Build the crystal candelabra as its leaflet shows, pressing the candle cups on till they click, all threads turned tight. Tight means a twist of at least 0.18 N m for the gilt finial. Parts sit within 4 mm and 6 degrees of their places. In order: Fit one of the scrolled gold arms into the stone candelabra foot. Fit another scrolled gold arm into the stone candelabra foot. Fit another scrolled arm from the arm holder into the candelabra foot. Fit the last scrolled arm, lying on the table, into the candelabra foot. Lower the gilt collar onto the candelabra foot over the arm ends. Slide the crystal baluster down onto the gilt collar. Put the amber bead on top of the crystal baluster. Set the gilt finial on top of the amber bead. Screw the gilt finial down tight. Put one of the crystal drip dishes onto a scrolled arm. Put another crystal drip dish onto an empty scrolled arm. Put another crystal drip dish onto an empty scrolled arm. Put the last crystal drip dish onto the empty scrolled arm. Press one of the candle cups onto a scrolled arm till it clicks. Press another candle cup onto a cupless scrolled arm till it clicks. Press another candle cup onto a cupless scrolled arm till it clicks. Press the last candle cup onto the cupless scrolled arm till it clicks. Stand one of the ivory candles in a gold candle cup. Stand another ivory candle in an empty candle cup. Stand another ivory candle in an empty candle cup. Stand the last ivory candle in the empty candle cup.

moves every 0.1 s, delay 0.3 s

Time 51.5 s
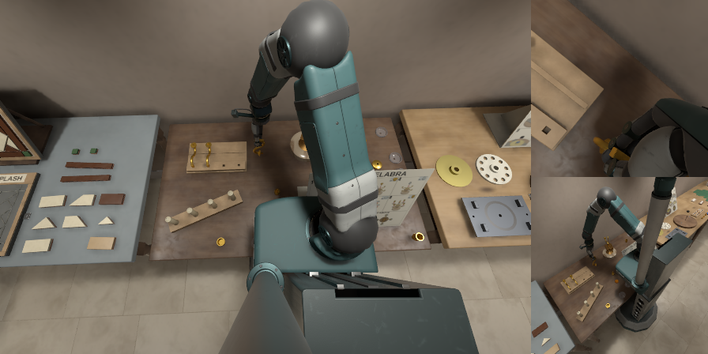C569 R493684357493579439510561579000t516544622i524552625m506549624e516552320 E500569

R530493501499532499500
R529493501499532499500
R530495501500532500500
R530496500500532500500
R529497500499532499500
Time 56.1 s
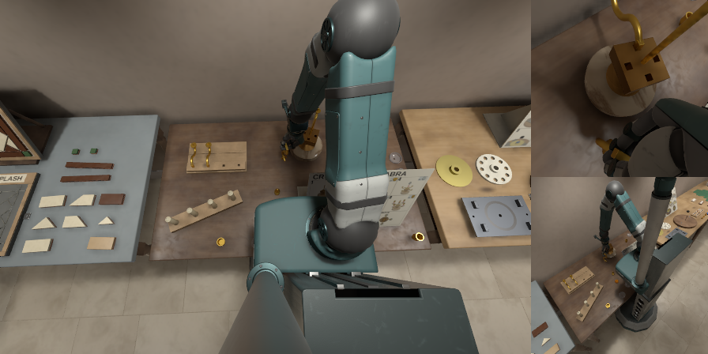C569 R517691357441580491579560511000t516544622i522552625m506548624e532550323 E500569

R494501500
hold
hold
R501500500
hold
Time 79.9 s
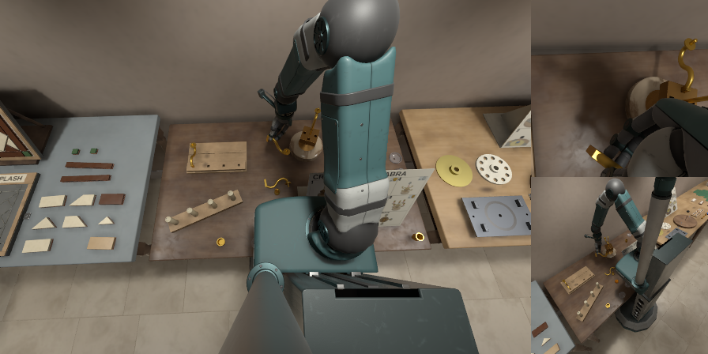C569 R509678360452579463565561546007t515535624i524557625m506558625e528545317 E500569

R534502499500532499500
R534502499500532499500
R535503500499532499500
R537504501499530499500
R537506501500525499500
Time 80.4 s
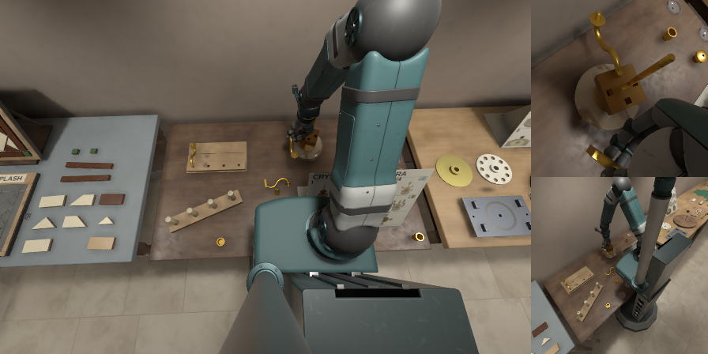C569 R527678361440580497580560501007t515535624i524557625m506558625e538542315 E500569

R529506501500517500500
R519506501500510500500
R509504501t501515495m500490495
hold
R500500500
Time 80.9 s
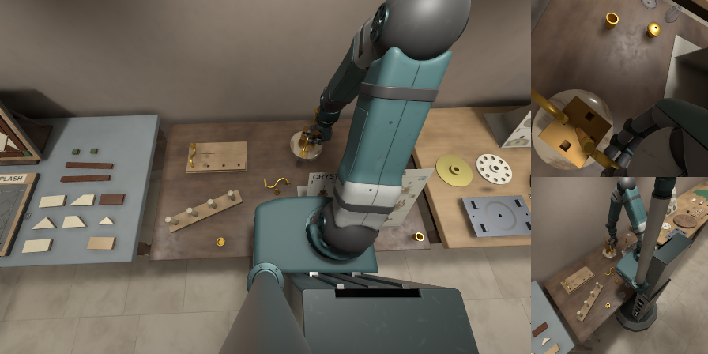C569 R545681362445580522573559466007t515535624i524557625m506558625e546543316 E500569

hold
R500500500499500500500
R500501501497501500500
R500503501495502500500
R500504501
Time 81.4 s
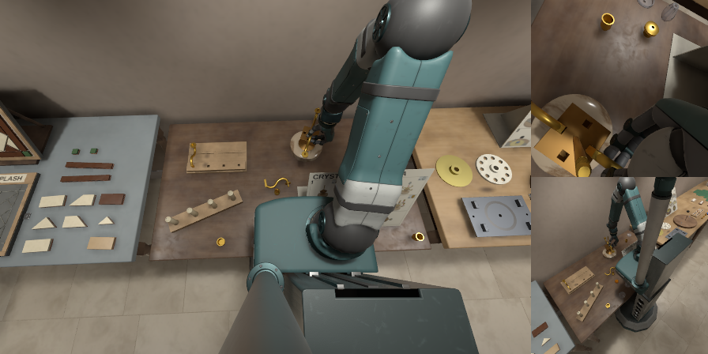C569 R546682363445580523572559464007t514535624i524557625m507558625e548544317 E500569

R500504500
R500503500
R500502500
hold
hold
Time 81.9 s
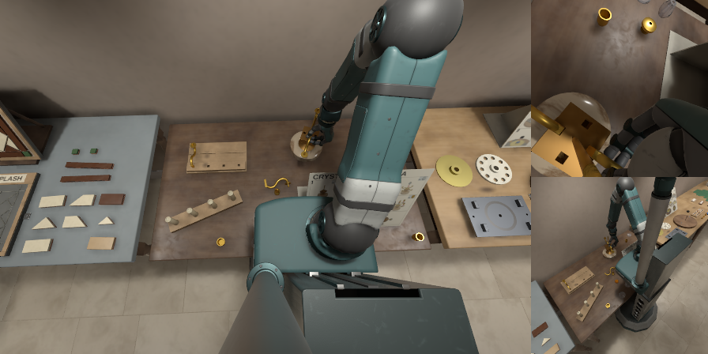C569 R546684363445581520571558460007t514535624i524557625m507558625e548546319 E500569

hold
R499501500
R499502500500500500500
R499502501
R499502500
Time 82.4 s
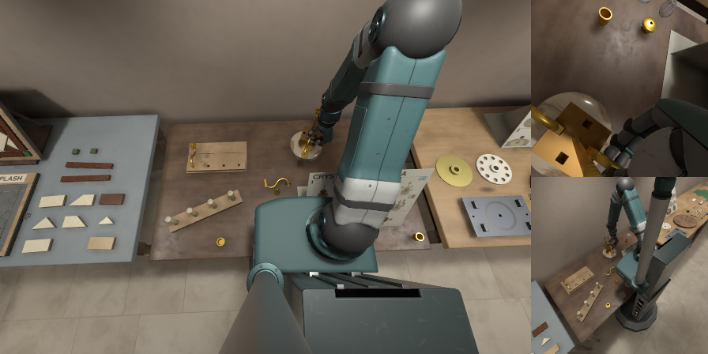C569 R546684363445581521571558460007t514535624i524557625m507558625e548546320 E500569

R500503500
R500503500
Rt503515495i498493498m499490494
hold
hold
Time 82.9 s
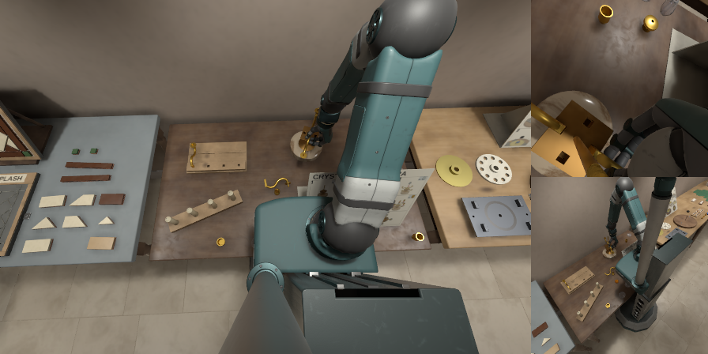C569 R546686363445581521571558460007t514535624i524557625m507558625e548547321 E500569

R500502500
R500504500501499500500
R500504500
R500504500
R500504500
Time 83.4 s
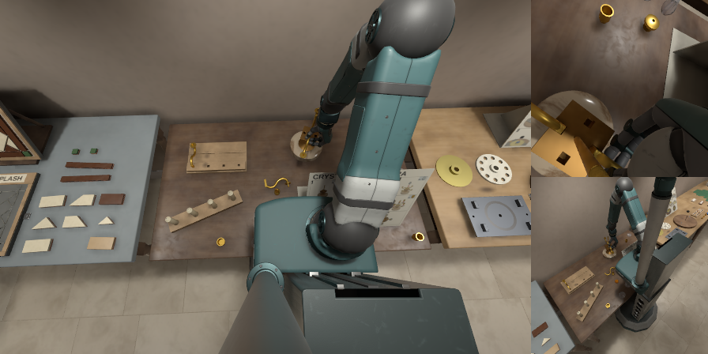C569 R546687363445581521571558461007t515535624i523557625m507557625e548548321 E500569

R500504500
R500503500
hold
hold
hold
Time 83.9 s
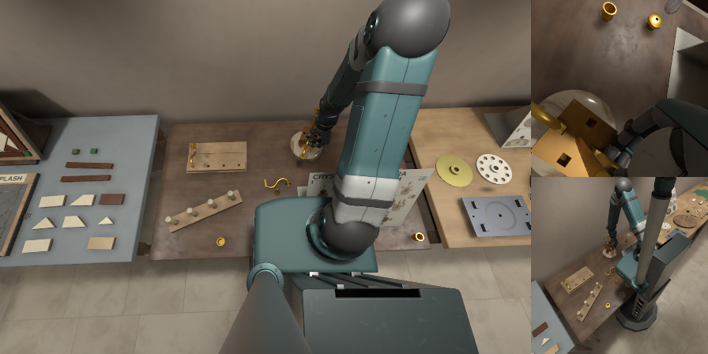C569 R546689363445581521572558461007t515535624i523557625m507557624e548549323 E500569

Rt501508498i499496499m500495498
Rt499500500i500499500m500499500
Rt500498500i500502500m500502500
Rt500496500i500504500m500504500
Rt501491500i500511500m500510500
Rt501491500i500512500m499511500
